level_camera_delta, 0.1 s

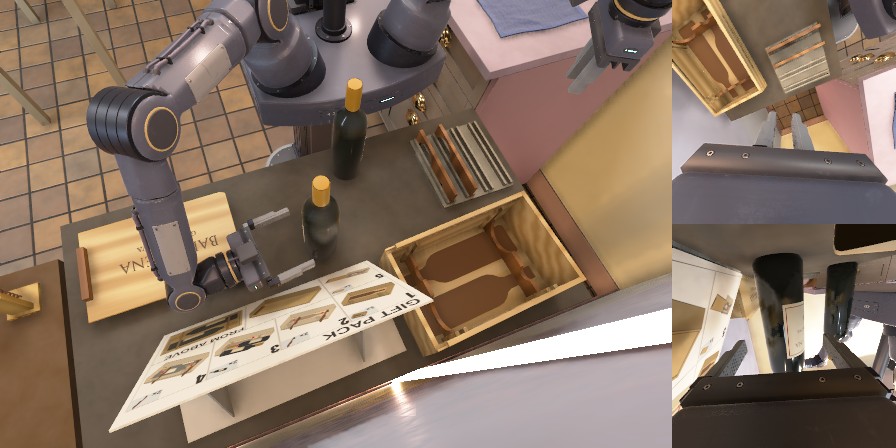R -52 715 280, 89 0 45, -45 0 89, 110. L 411 469 469, 0 100 0, 14 0 99, 22. Base. Camera 1625, 4 92 40, 100 -4 0

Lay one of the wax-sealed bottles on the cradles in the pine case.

R528500514 B500500500
